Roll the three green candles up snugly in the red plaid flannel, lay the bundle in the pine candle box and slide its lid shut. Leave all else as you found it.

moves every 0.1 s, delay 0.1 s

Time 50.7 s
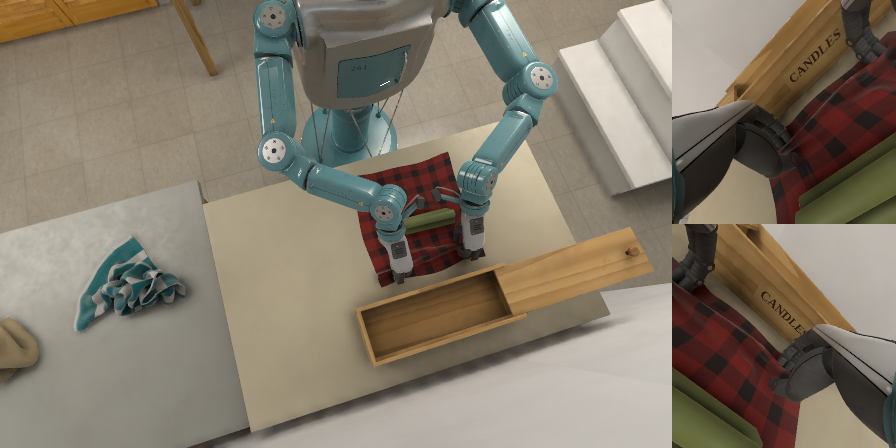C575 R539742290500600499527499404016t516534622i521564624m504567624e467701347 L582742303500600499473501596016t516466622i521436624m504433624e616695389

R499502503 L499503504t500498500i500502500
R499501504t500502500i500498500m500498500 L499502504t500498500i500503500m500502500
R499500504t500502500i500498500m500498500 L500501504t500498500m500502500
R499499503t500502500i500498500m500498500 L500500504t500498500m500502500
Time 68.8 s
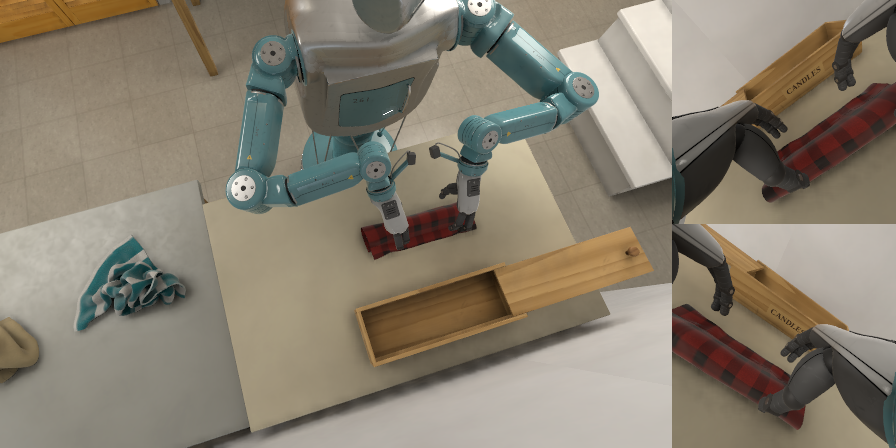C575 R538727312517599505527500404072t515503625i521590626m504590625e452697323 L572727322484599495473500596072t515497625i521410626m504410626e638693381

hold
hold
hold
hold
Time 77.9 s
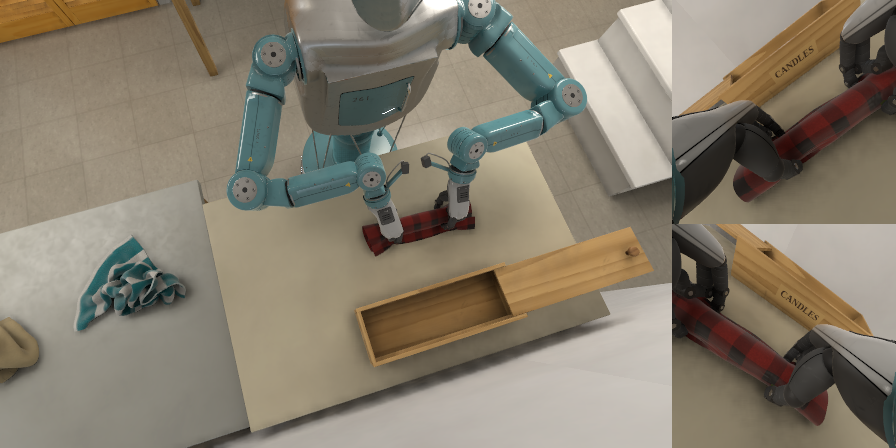C575 R538742312516599505528500404024t515518624i515569625m506544564e450705325 L571741322484599495472500596021t516478624i516428625m506456564e637702383

Rt501514498i502489498 Lt501483496
Rt501510499i501492499
Rt501509499i501493499
Rm500500501
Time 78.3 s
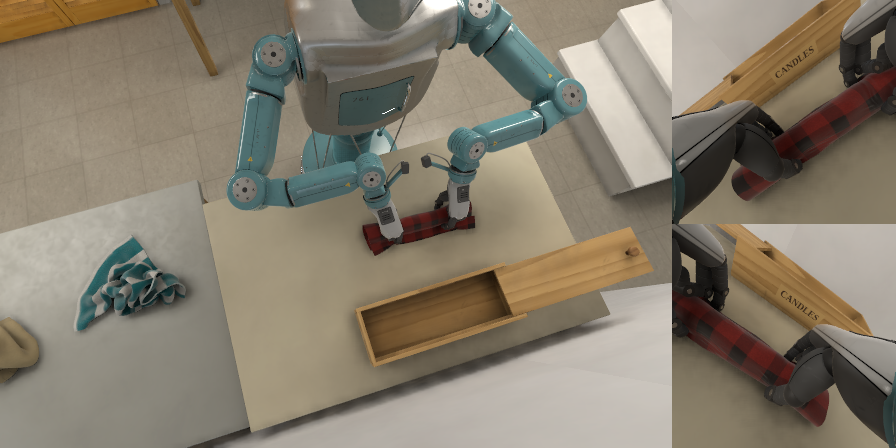C575 R538742312516599505528500404025t515518624i515571625m506545562e450705325 L571741322484599495472500596022t516478624i515426625m506455562e637702383

R500496500 L500497500
R499491500 L500492500
R498481494 L498481494i502517496
R495471486500499500500e495481496 L495471486e493483486
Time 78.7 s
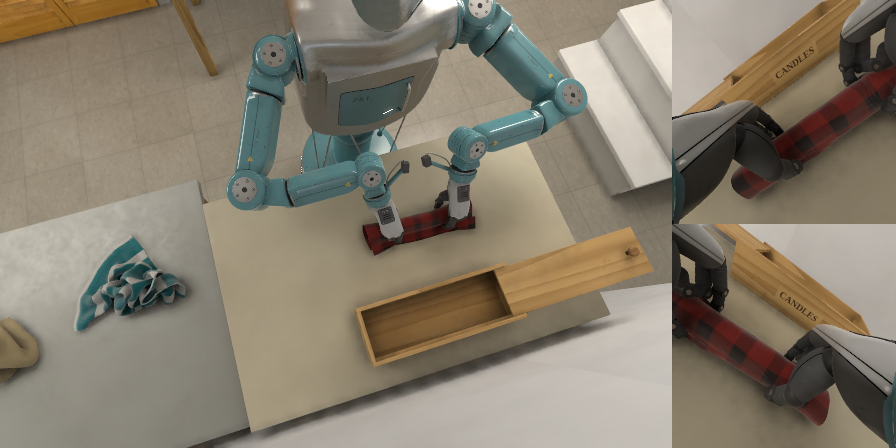C575 R537739312516599505528500404025t515518625i515571625m506545563e450703325 L571739322484599495472500596023t516479624i515426626m506455562e636700382

R491465475t500510498i501491498e491476496 L491465476500499500500e487479479
R488464466t500512498i501490498e489477497 L489463467e481479475
R490466458500499500500t500514498i501488498e493480498 L490466459500499500500e477480475
R493470453t501515498i502487497e499482498 L493470453e476482477
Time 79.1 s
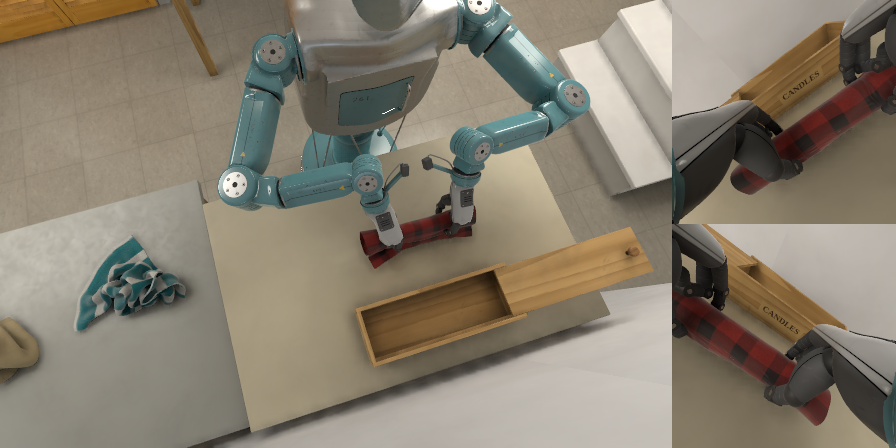C575 R534725300516599505529500404025t515518624i515571625m506545563e447694323 L567725311484599495471500596023t516479624i515426625m506455562e629691372

R499476450t501517497i502485496e507486496 L499477450e477485480
R505484449t501519496i502483495e516489495 L505484449e478489483
R511491448e523492495 L511491447e478492485
R514496448i502483496e530493495 L514496447e476493486
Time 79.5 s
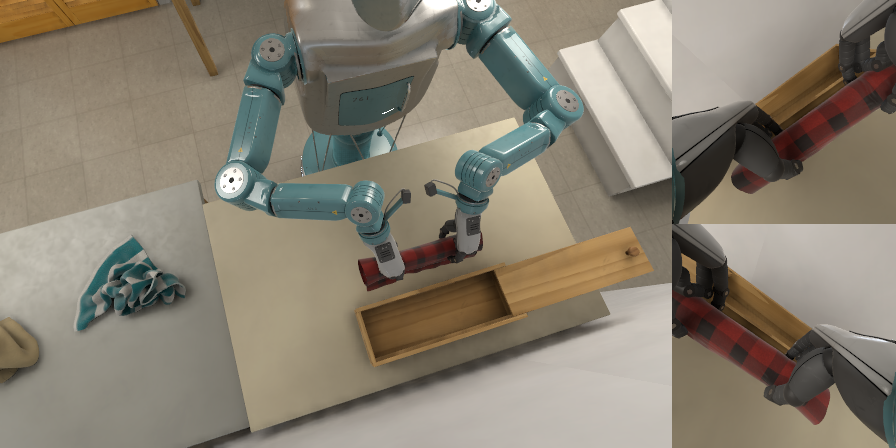C575 R534717280516599506530501405024t516519625i515571625m506545563e453689321 L568717290484599496471499596023t516479624i515426625m506455562e619686364

R516499448e536493496 L516500448e473494485
R516500449e541492498 L516501448e468493485
R514500457e539491500 L514500456
R510500470 L511500468
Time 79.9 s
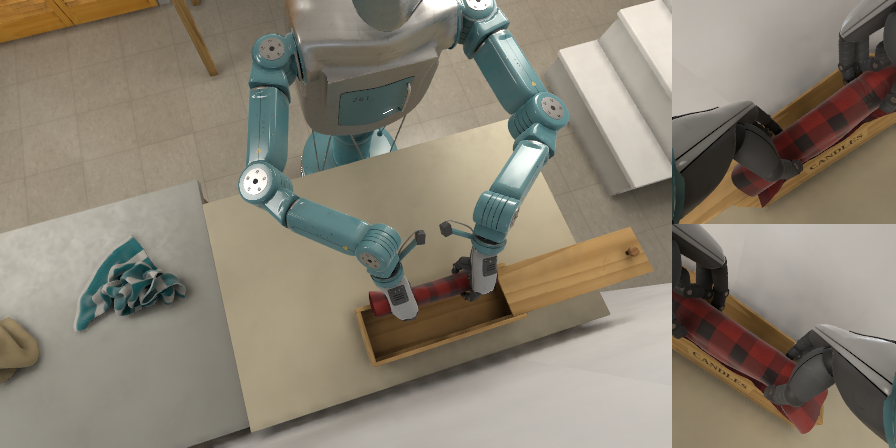C575 R540716258516599506530501405024t515519624i515570626m506546563e469685320 L574716269483599497471498596023t516479624i515426625m506455562e606683358

R506500483 L506500482
R503500493 L503500492
hold
Rm500499499
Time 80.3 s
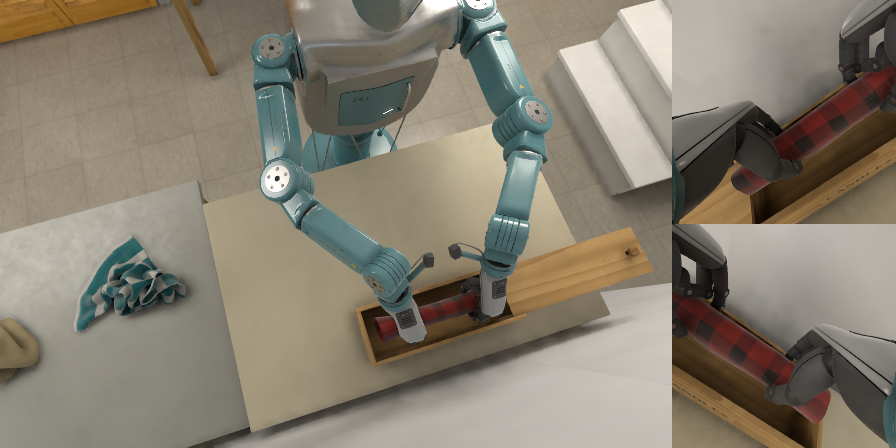C575 R542716252516599505530500405024t515519624i515570626m506546563e474684321 L576716262483599496471499596023t515479624i515426625m506455562e601682356

L500500500499499500500
hold
hold
hold
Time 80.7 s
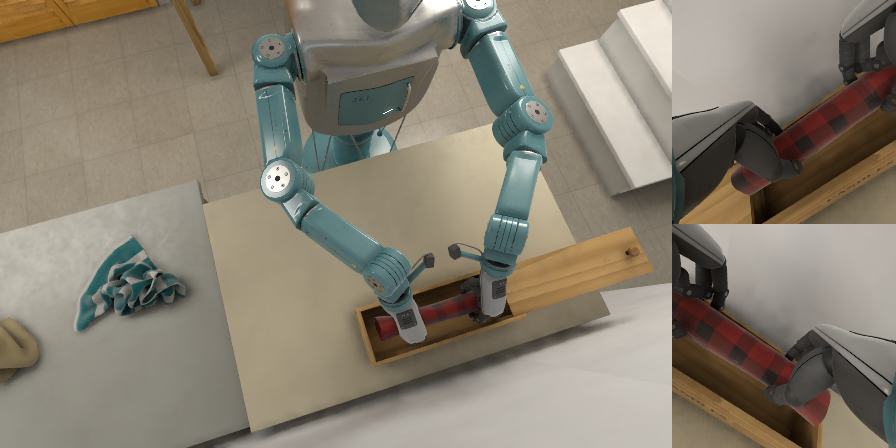C575 R542716252516599505530500405024t515519624i515569625m506545562e474684321 L576716262484599495470500595023t515479624i515426625m506455562e601682356

hold
hold
hold
hold
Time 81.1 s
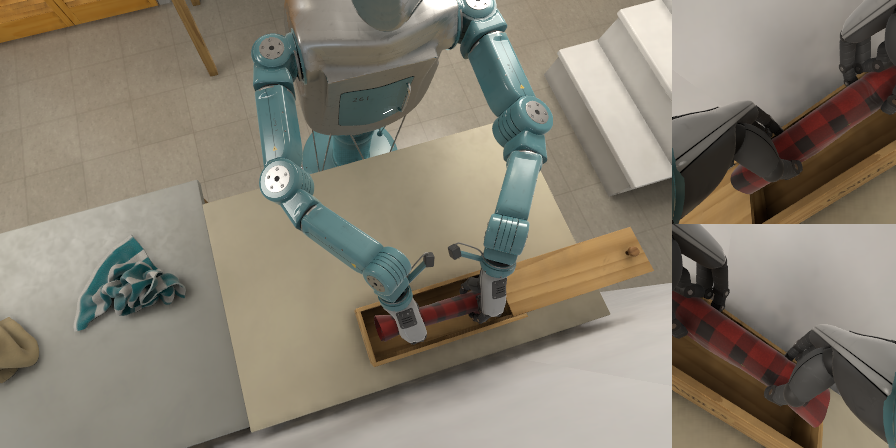C575 R542716252516599505530500405024t515518624i515570626m506545562e474684321 L576716262484599495470500595023t515479624i515426625m506455562e601682356

hold
hold
hold
hold
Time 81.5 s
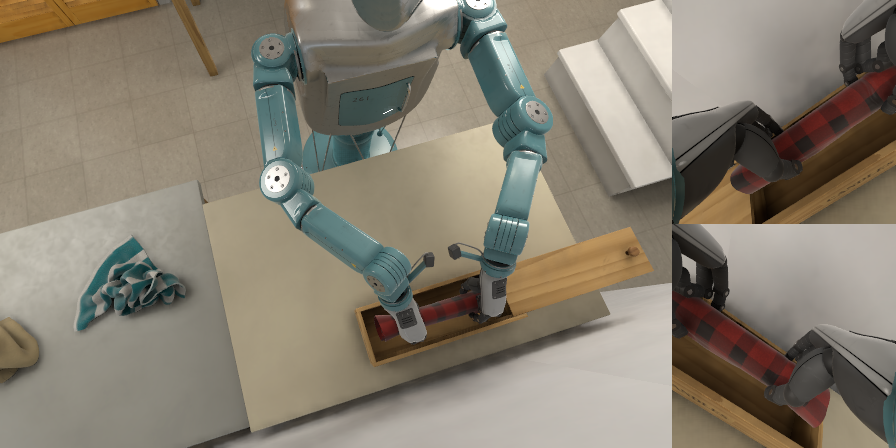C575 R542716252516599505530500405024t515518624i515570626m506545562e474684321 L576716262484599495470500595023t515479624i515426625m506455562e601682356

hold
hold
hold
hold
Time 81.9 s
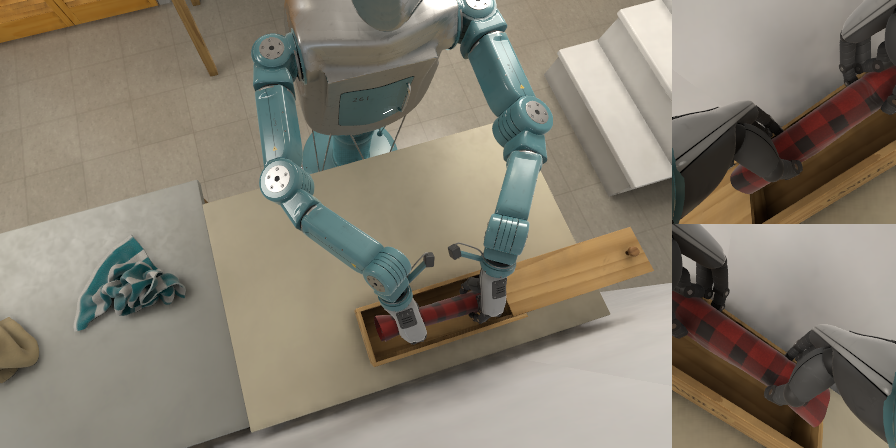C575 R542716252516599505530500405024t515518624i515570626m506545562e474684321 L576716262484599495470500595023t515479624i515426625m506455562e601682356

hold
hold
hold
hold
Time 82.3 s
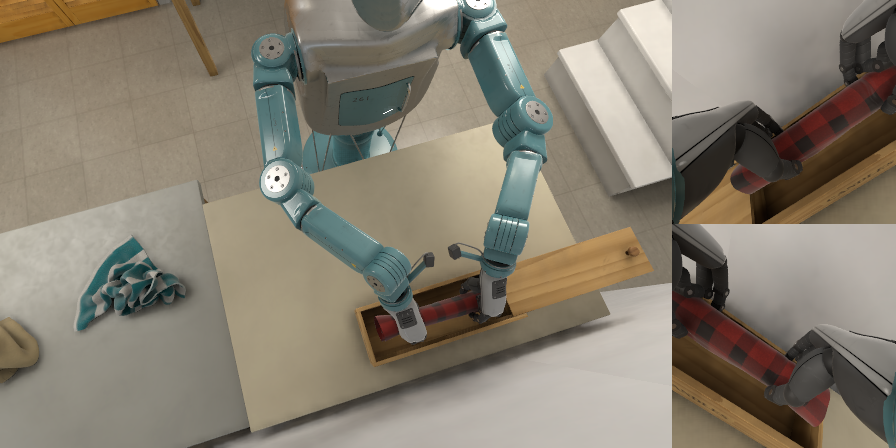C575 R542716252516599505530500405024t515518624i515570626m506545562e474684321 L576716262484599495470500595023t515479624i515426625m506455562e601682356

hold
hold
hold
hold
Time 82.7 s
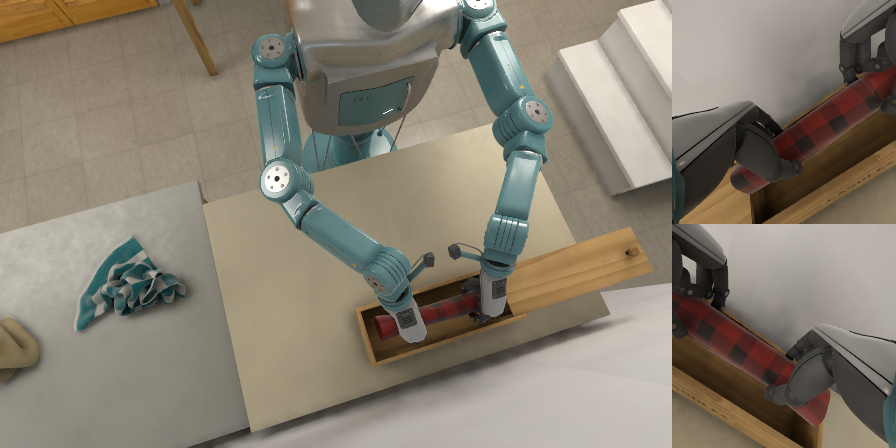C575 R542716252516599505530500405024t515519624i515570626m506545562e474684321 L576716262484599495470500595023t515479624i515426625m506455562e601682356

hold
hold
hold
hold
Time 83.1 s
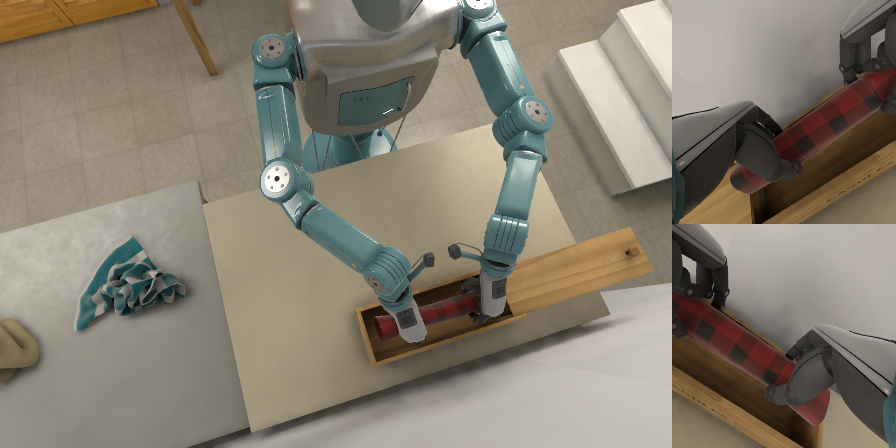C575 R542716252516599505530500405024t515519624i515570626m506545562e474684321 L576716262484599495470500595023t515479624i515426625m506455562e601682356

hold
hold
hold
hold
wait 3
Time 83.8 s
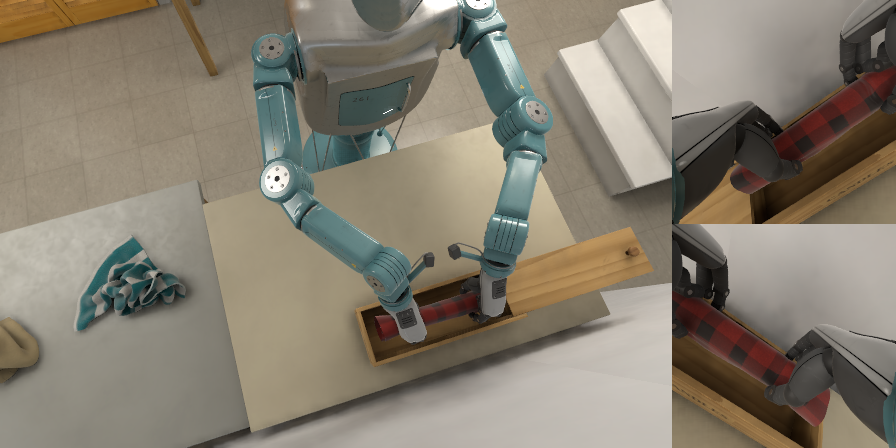C575 R542716252516599505530500405024t515519624i515570626m506545562e474684321 L576716262484599495470500595023t515479624i515426625m506455562e601682356

hold
hold
hold
hold
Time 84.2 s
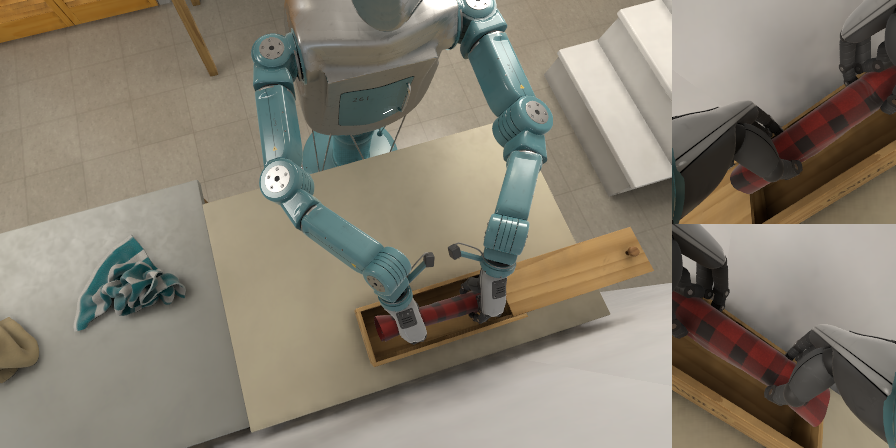C575 R542716252516599505530500405024t515519624i515570626m506545562e474684321 L576716262484599495470500595023t515479624i515426625m506455562e601682356

R500506500 L500506500
R500514500 L500514499
R500526499 L501525499
R500533499 L501532499
